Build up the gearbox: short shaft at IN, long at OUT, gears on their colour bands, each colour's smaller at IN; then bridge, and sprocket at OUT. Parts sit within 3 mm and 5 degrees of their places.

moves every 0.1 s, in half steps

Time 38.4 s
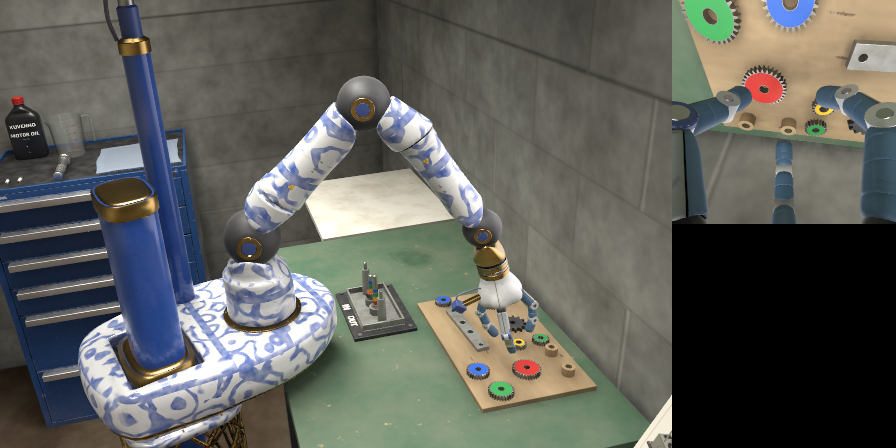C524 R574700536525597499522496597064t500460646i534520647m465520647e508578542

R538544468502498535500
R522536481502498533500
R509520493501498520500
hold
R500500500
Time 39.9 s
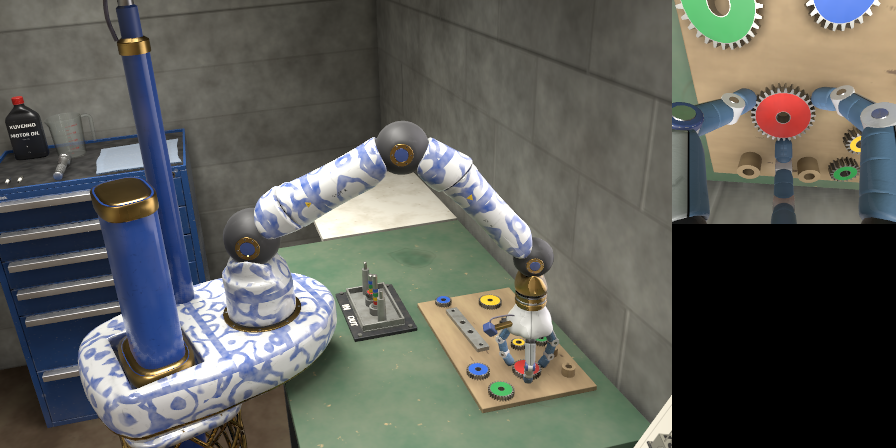C524 R581716530500600500519500598054t500465646i531517647m469517647e522597538

Rt500504500i495498500m505498500
Rt500499500i495498500m505497500
Rt500502500i496498499m504498499
R498504499498500499500t500509498i489494497m511494496
Rt500515495i482490493m518490492
R501504498t500516494i480489492m520488491
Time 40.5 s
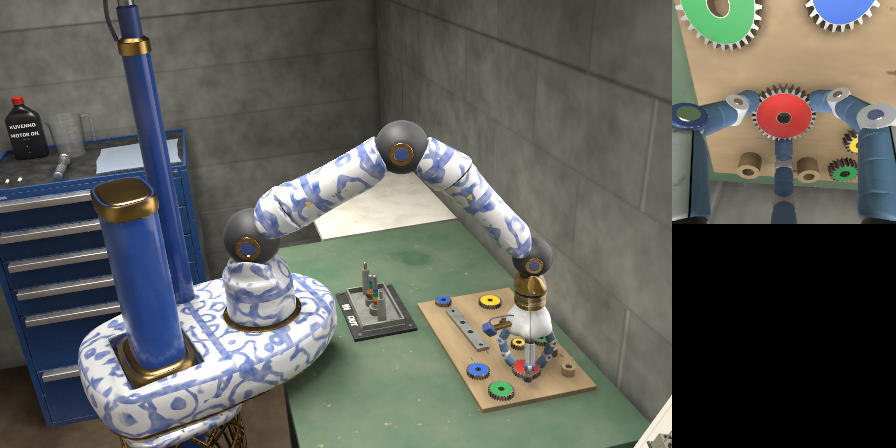C524 R581716530500600500519500598048t500468647i528516646m472516647e522597538

Ri481488492
hold
R499498502499500497500t500514495m519489492
R488478508498500482500
R473456520497500469500
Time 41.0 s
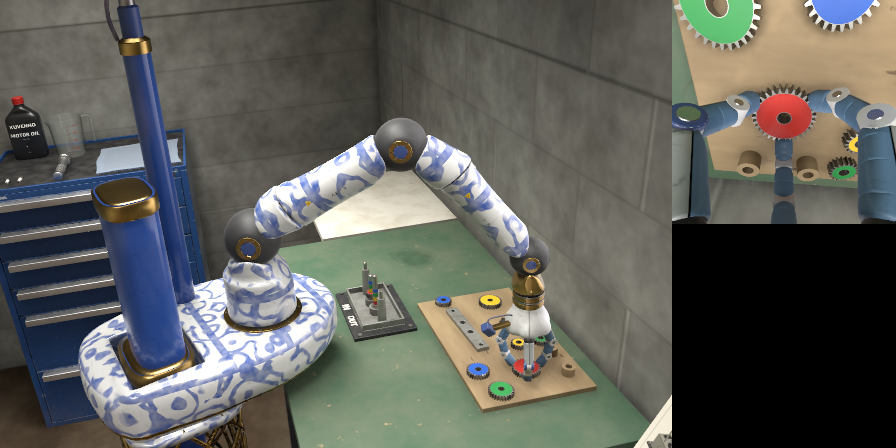C524 R580714530505600500519499598047t500469646i528516646m473515646e520593539

R449442538498500465500
R432444555501500470500
R422450564502500484500
R421456566504502495500
R421460566
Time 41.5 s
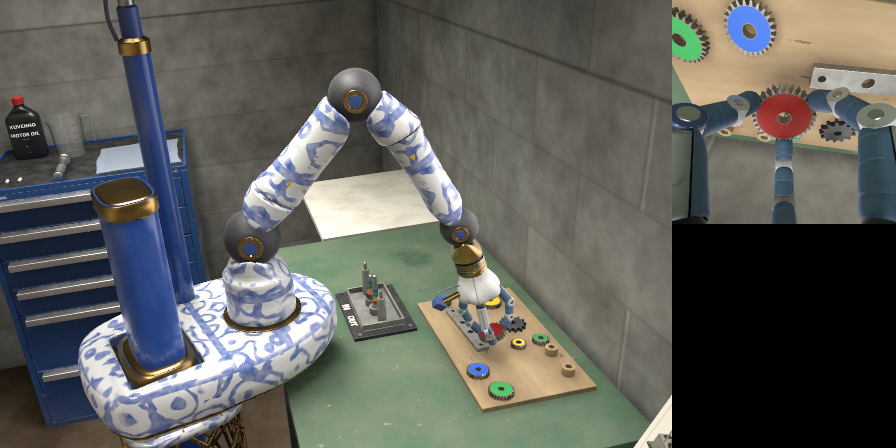C524 R563700545527596500519494598047t500469646i528516646m473516646e501572546

R421462566505500504500
R420462568507498505500
R423464567507498503500
R422468569507500503500
R419470570507500505500
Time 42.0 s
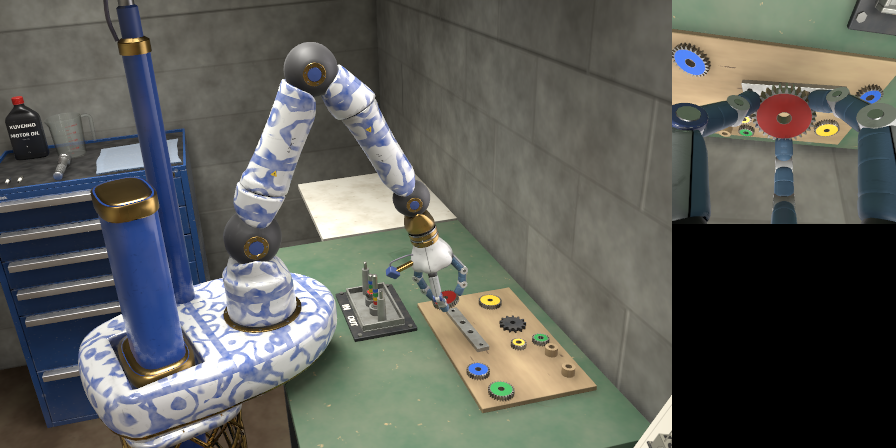C524 R542690563526596505519489598047t500469646i528516646m473516646e482561552

R419470570506500507500
R419472570505500510500
R418476573501500520500
R421480572497498525500
R429488567496498522500
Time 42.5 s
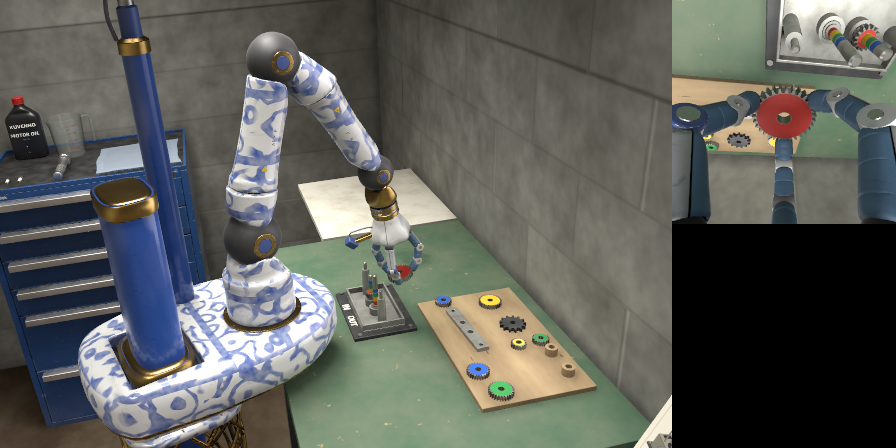C524 R520684582515599507520490597047t500469646i528516646m473516646e466557555

R434498560495500519500
R453510544491500518500
R472520528491500518500e523512541
R488518515493500512500
R498508506498500506500
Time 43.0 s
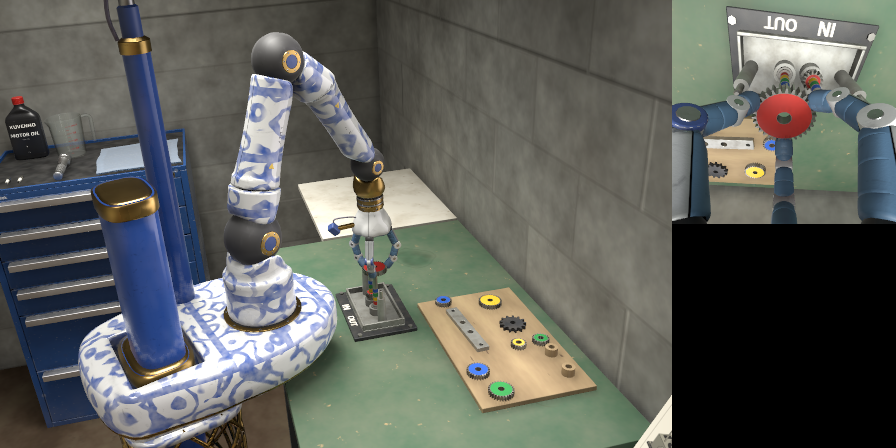C524 R508687592501600500521500598047t500469646i528516646m473516646e468559563

hold
hold
hold
R500506500
R500512500
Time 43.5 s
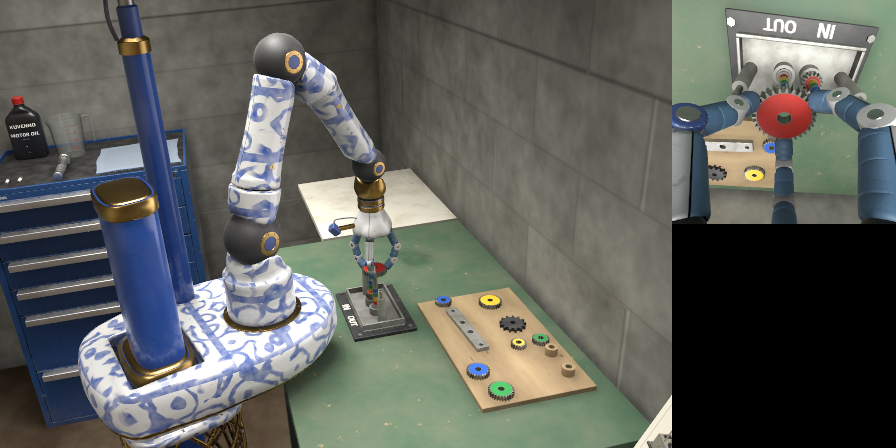C524 R508688592500600500521500598047t500469646i528516646m473516646e469559563

R500516500
R500518500
R500530500
R500542500
R501548498
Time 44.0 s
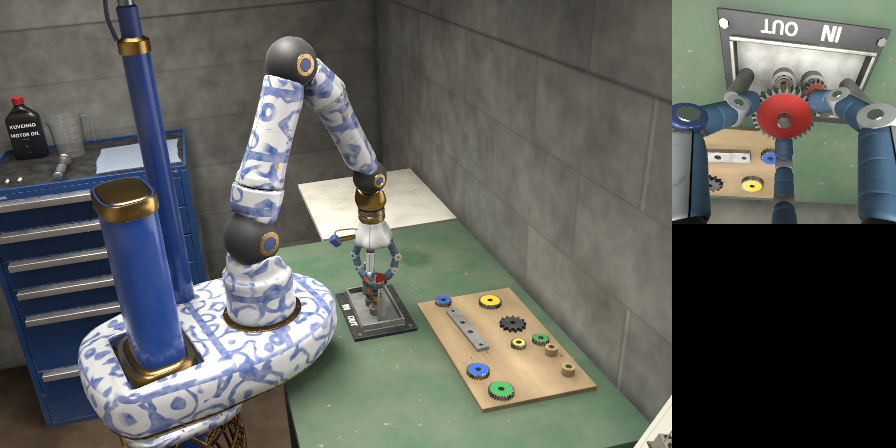C524 R508695592500600500521500598047t500469646i528516646m473516646e475562568

R501548498
R498550499
R500546500501500498500
R501534498
R499520497t500511497i486491495m514491495
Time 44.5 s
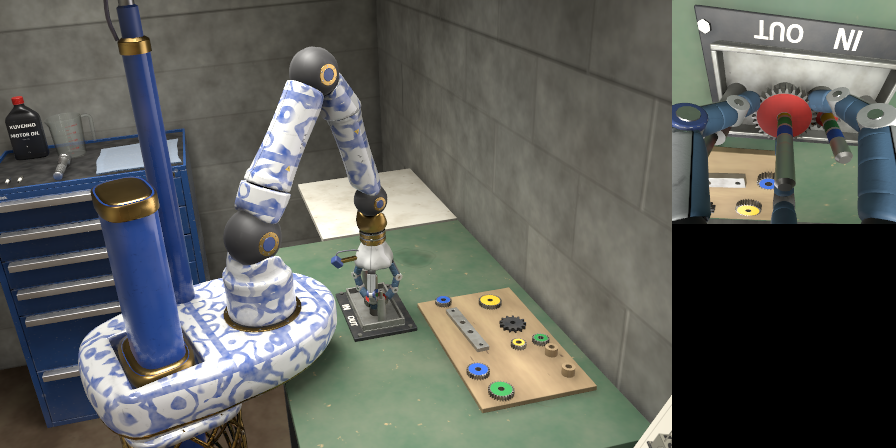C524 R508707592500600500521500598047t500469646i528516646m473516646e484569575

Rt500504499i495497499m505497499
R500498500t500499500i501500500m499500500
Rt500499500i501500500m499500500
Rt500498500i501501500m499500500
Rt500498500i501501500m498501500
Rt500497500i502501500m497502500
hold
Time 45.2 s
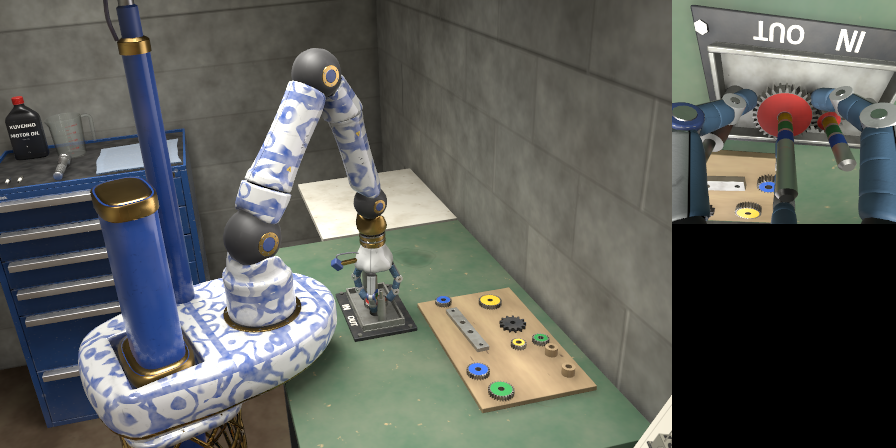C524 R508709592500600500521500598054t500465646i531517647m470517647e485569576

R500494500t500503500i497499500m503498500
R500470500t500505500i495498500m505497500
R500442500
R499416497507506492500t500505500i496497500m504497500
R502404494513514484500t500502500i497498499m504498499
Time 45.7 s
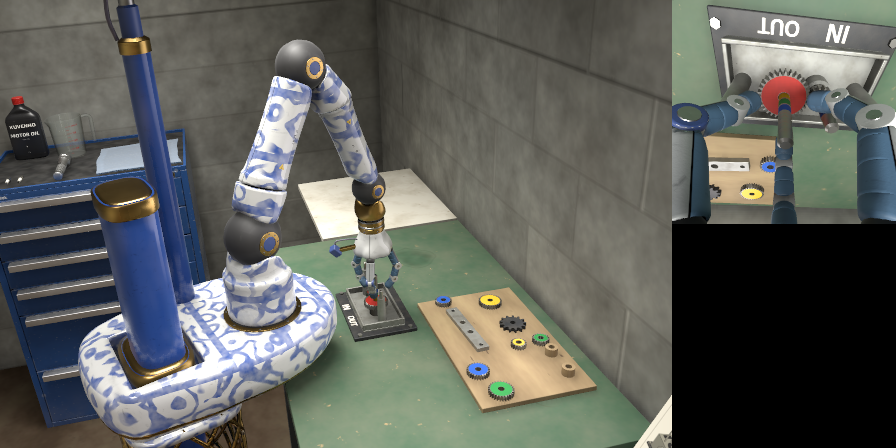C524 R508697592503600502523497597045t500470646i527515647m474515647e475562568

R524416482512518485500t500507498i491494497m510494497
R553436469509518488500t500501500i498499500m502499500
R579466457508516484500t500506499i493496498m507496498
R588490450508516479500t500498501i503502501m496502501
R589508448505518481500i503502501
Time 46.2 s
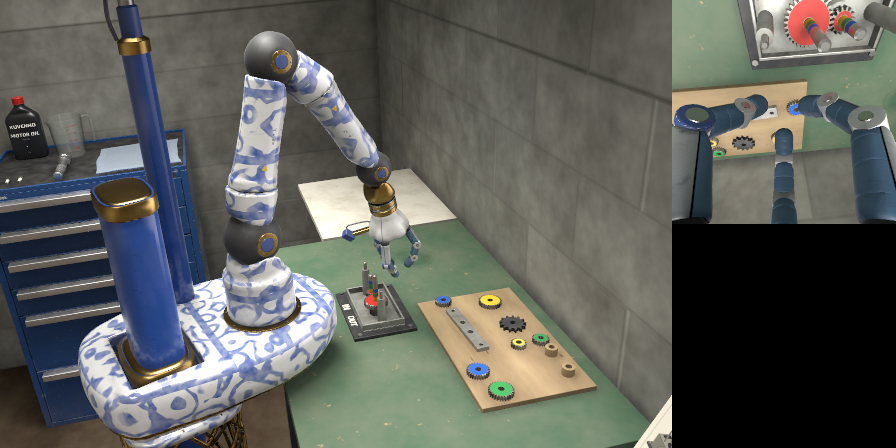C524 R524683583519598511536483592031t500475646i520511645m481511645e467557556

R591516447502518484500
R593520448500516489500
R590524449500516494500
R590528449500518496500
R590532449499518497500
